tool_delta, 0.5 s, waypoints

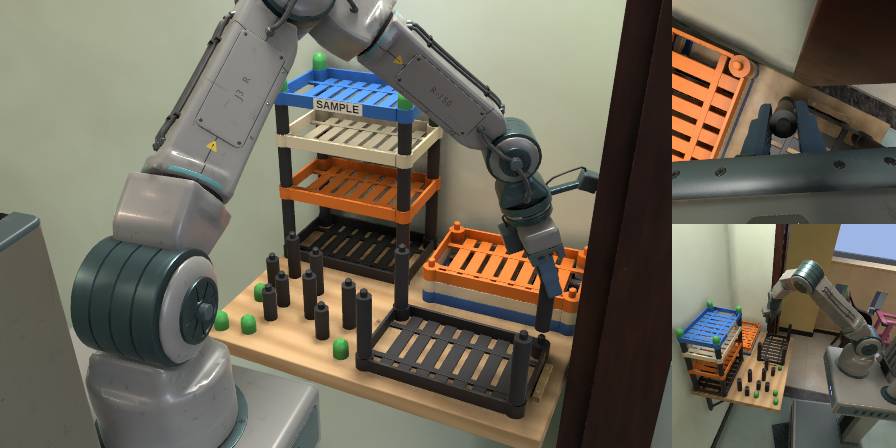R 294 582 886, 34 94 1, 4 0 -100, 22. Base. Camera 1473, -1 47 88, 100 3 0

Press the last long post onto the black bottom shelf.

R492500524499500499478 B500500500
